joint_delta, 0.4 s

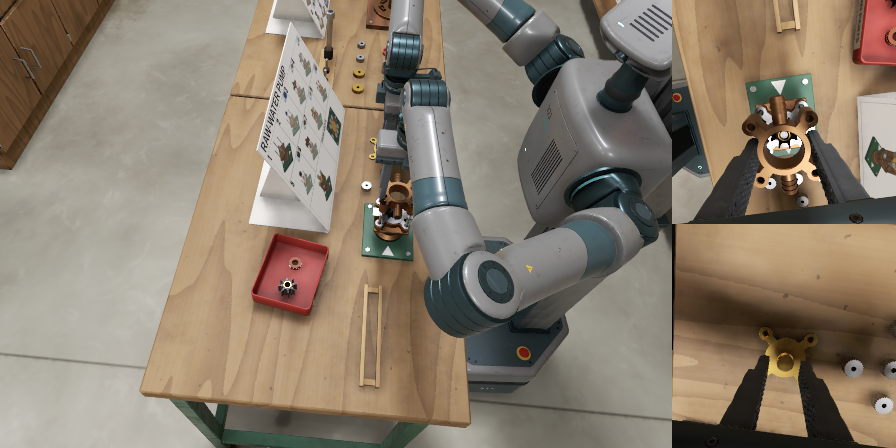R joints 116 36 -109 127 -75 76 89, 464 -145 52, 0 0 -100, 7 100 0, 35. L joints 111 35 -86 121 113 -94 -6, 465 122 151, 0 0 -100, 100 -6 0, 56. Torso joints 572. Base. Camera 633 735 944, -4 -56 -83, -100 -2 6

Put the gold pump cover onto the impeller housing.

R485498491505478490509500 L498498499501498502503490 B500500500
